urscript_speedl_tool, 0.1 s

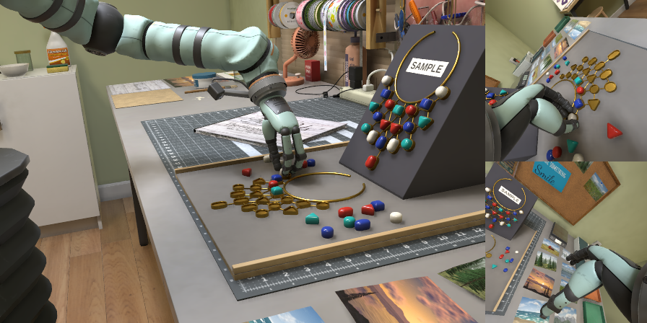R 23 -39 451, 0 100 0, 100 0 -10, 81, tips 13 -10 103, 18 89 104, 3 90 105. L 48 256 766, 0 100 0, -50 0 86, 15, tips 13 -25 104, 18 -53 105, 3 -52 105. Camera 286, -2 30 95, 100 7 0

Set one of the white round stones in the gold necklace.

speedl(in_tool([0.000, 0.000, 0.000, 0.00, 0.00, 0.00]), a=5) # right
rq_move(0) # right
set_thumb([0.000, 0.000, 0.000]) # right
set_index([0.000, 0.000, 0.000]) # right
set_middle([0.000, 0.000, 0.000]) # right
speedl(in_tool([0.000, 0.006, -0.008, 0.00, 0.00, 0.00]), a=5) # left
rq_move(203) # left
set_thumb([0.000, 0.000, 0.000]) # left
set_index([0.000, 0.000, 0.000]) # left
set_middle([0.000, 0.000, 0.000]) # left
